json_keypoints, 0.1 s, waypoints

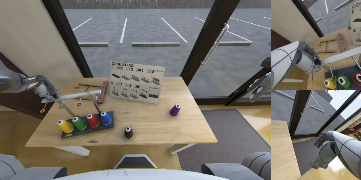R 364 -498 342, 0 0 -100, 64 -77 0, 60, tips 12 12 134, 26 89 136, 7 89 135, -11 43 71. L 410 398 291, -2 1 -100, -90 -44 1, 19, tips 16 -33 134, 26 -68 135, 6 -68 135, -11 -47 60. Base. Camera 131 -1 638, 67 -1 -74, -2 -100 0
{"right": {"points": [364.2, -497.9, 461.7, 337.8, -467.2, 341.8, 389.5, -528.9, 341.7], "thumb": [12.3, 12.3, 134.1], "index": [25.6, 89.1, 135.8], "middle": [6.9, 88.8, 135.0], "ring": [-10.6, 43.3, 71.0]}, "left": {"points": [412.6, 396.8, 410.9, 392.8, 389.2, 291.1, 427.9, 406.5, 290.6], "thumb": [15.6, -32.6, 134.2], "index": [25.9, -68.0, 135.5], "middle": [6.5, -68.0, 135.3], "ring": [-10.7, -46.8, 60.4]}, "base": [0.0, 0.0, 0.000]}

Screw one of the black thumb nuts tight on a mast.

{"right": {"points": [365.1, -498.0, 461.2, 338.6, -468.1, 341.1, 391.1, -529.0, 341.3], "thumb": [12.2, 12.9, 134.1], "index": [25.6, 89.3, 135.8], "middle": [6.8, 88.8, 135.0], "ring": [-10.7, 43.3, 71.1]}, "left": {"points": [412.1, 398.4, 411.7, 399.5, 395.6, 291.7, 424.3, 401.1, 291.7], "thumb": [16.6, -45.7, 129.9], "index": [24.8, -61.6, 134.0], "middle": [6.4, -61.2, 132.8]}}
